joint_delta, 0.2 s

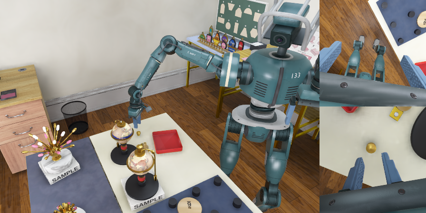R joints 26 112 -83 87 -55 40 -127, 156 -669 865, 0 0 -100, 100 -5 0, 33. L joints 133 10 -111 66 -47 98 -129, 478 44 1256, 0 0 -100, 0 -100 0, 110. Torso joints 430. Base. Camera 1189 -229 1723, -80 -24 -55, -28 96 -1

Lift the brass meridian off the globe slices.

R494542559506503564540500 B500500500
